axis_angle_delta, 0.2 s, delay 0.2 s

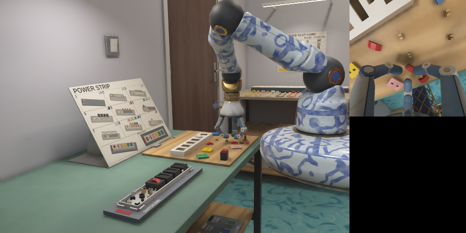R 377 -110 32, 0 0 -100, -82 -57 0, 25, tips 0 -21 133, 18 10 133, -18 10 133. Base. Camera 10 1021 348, 47 -86 -19, -88 -47 -4

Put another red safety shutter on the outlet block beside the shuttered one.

position: 0.1 -0.1 -1.5; rotation: -0.01 0.01 -1.00 0.5; gripper: 2.5; thumb: 0.0 0.0 0.0; index: 0.0 0.0 0.0; middle: 0.0 0.0 0.0
base: 0.0 0.0 0.0
